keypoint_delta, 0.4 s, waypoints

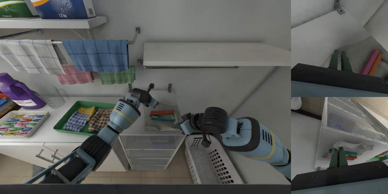R 176 467 279, -30 86 42, -82 -2 -57, 3. L 73 500 478, 51 74 44, 65 0 -76, 11. Base. Head 0 43. Camera 1397, 0 68 73, 100 0 0

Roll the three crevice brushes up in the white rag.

R521510499459483500471484499 L500502501502500496496500503 B500500500 E499500
